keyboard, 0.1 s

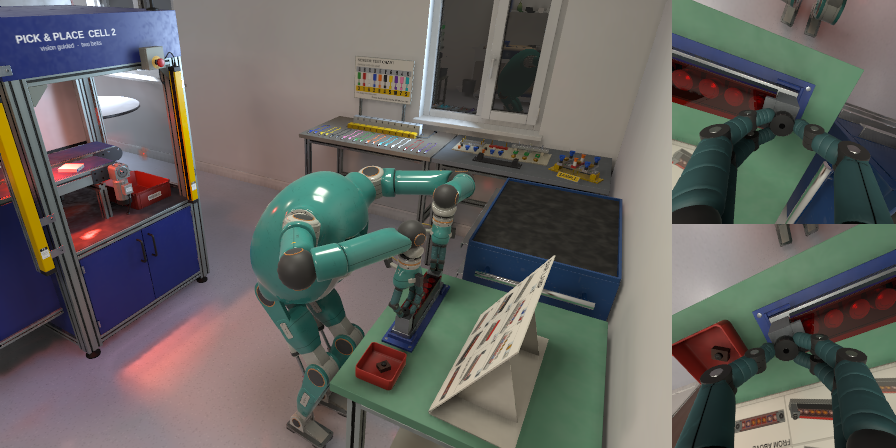R 196 774 987, 1 100 0, 75 -1 66, 17, tips 0 -17 145, 12 17 146, -12 17 146. L 329 774 1218, 0 100 0, 23 0 97, 18, tips 0 18 144, 12 -18 146, -12 -16 146. Base. Camera 874, 1 46 89, 100 -1 0

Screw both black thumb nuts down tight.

R> x14 thumb 0 -2 1 index 0 2 1 middle 0 1 0 L> x15 thumb 0 3 2 index 0 -2 1 middle 0 -2 1
